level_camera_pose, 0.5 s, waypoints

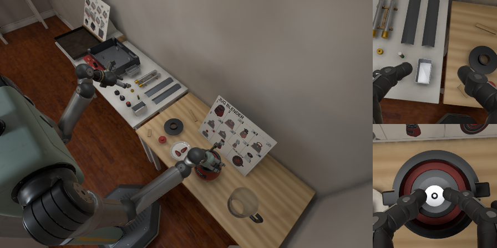R 128 958 392, 37 87 33, 67 -1 -74, 17, tips 0 -18 144, 23 78 145, 0 16 146, -23 78 145. L -344 757 758, 46 74 49, 72 1 -69, 53, tips 0 37 145, 23 -100 131, 0 -34 146, -23 -98 133. Base. Camera 1131, 0 84 54, 100 0 0
R532739348537587533567499426017t500500500i500500500m500500500r500500500 L414689440546574549572501431053t500500500i500500500m500500500r500500500 B500500500

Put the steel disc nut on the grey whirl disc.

R532739348537587532567499426029t500493500i500503499m500507501r500503499 L414689439546574549572501430054i500497497r500496496
